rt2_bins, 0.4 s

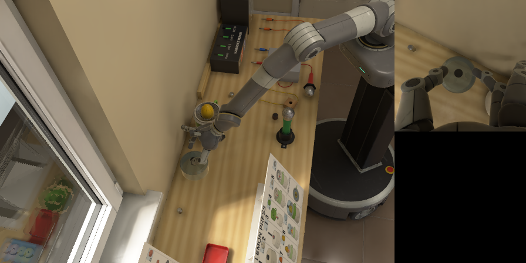R 850 0 130, 60 -14 -79, -18 -98 4, 54, tips 0 -40 175, 30 122 159, 0 38 178, -30 124 157. Base. Camera 998 915 1595, -11 -56 -82, -93 34 -11

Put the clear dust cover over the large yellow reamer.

0 128 128 96 128 128 128 182 128 132 128 128 127 129 128 123 128 128 128 128 128 128 128
